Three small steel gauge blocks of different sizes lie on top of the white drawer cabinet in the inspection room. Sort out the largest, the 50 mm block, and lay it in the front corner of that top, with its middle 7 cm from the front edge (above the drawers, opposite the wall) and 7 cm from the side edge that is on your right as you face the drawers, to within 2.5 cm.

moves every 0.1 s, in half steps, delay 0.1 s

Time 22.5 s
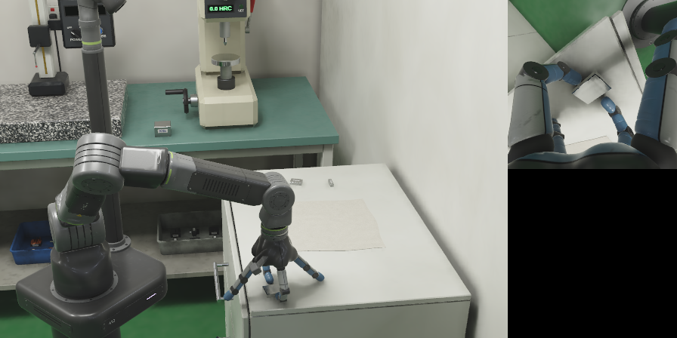C526 R514739577500600500471500596047t500468632i609500634m500531632r388500631e427651562

R500478500
R500462500t500498502m500504504e491494503
R500436500t500494507i504500497m500509510e486488507
R500416500t500488513m500514514
R500398500t500485511m500517510
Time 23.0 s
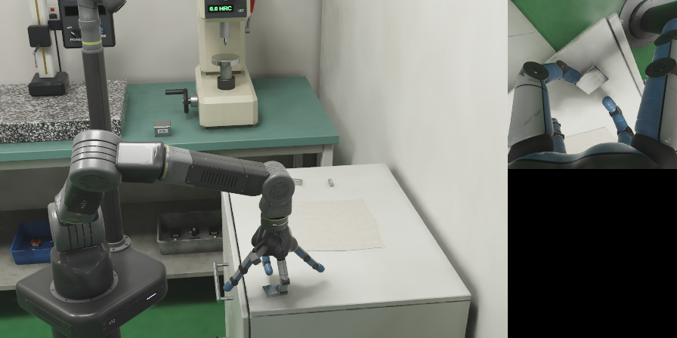C526 R513730577500600500471500596062t500462640i610500633m500540641r388500632e424649563

R500392500t500484506i504500496m500516505
R500408500t500489502
R500432500i504500497
R498464499t500496500m500502500
R500484500
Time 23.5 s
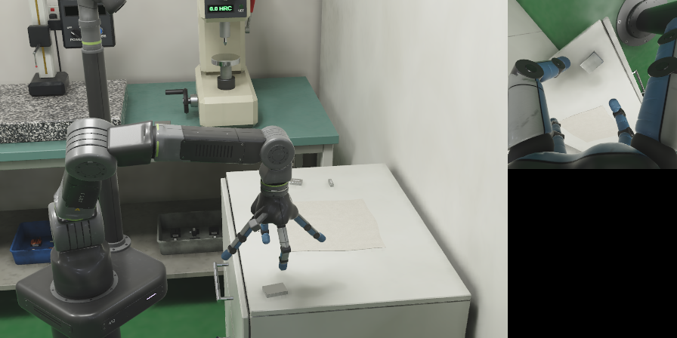C526 R513712577500600500471500596093t500446646i613500630m500555646r388500632e422646567

Ri501500499
hold
hold
hold
hold
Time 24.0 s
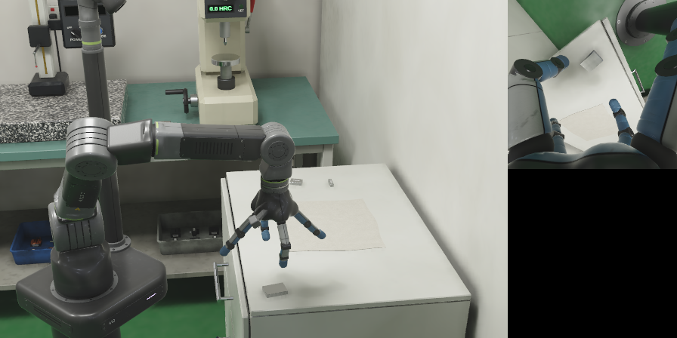C526 R513711577500600500471500596095t500444646i614500629m500555646r388500632e422646567

hold
hold
hold
hold
hold
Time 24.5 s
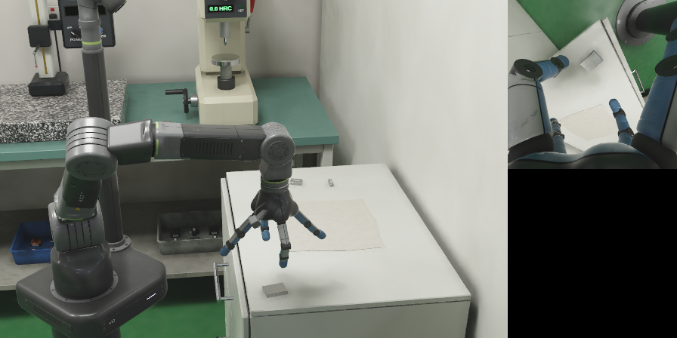C526 R513711577500600500471500596095t500444646i614500629m500555646r388500632e422646567

done
